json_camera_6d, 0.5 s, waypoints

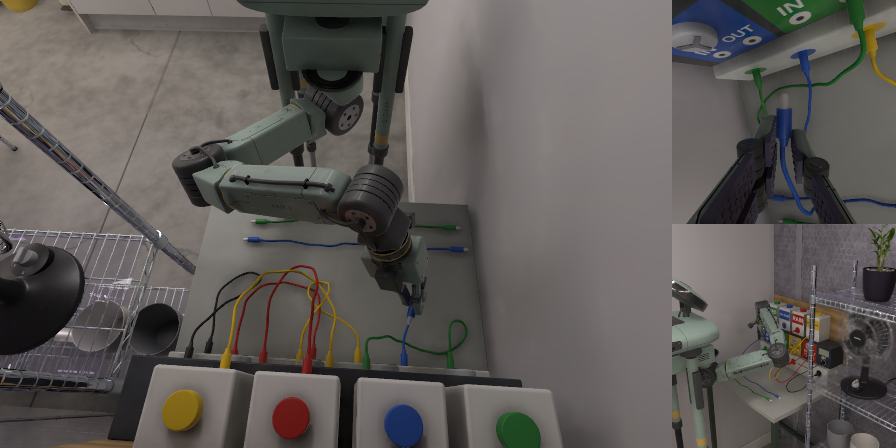R 133 128 615, 36 64 68, -86 -6 51, 12. Base. Camera 802, -2 -45 -89
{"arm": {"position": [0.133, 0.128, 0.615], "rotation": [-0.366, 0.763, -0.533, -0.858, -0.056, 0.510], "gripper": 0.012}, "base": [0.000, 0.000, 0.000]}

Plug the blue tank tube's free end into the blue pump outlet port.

{"arm": {"position": [0.167, 0.197, 0.631], "rotation": [-0.144, 0.813, -0.564, -0.857, 0.182, 0.482], "gripper": 0.000}, "base": [0.000, 0.000, 0.000]}
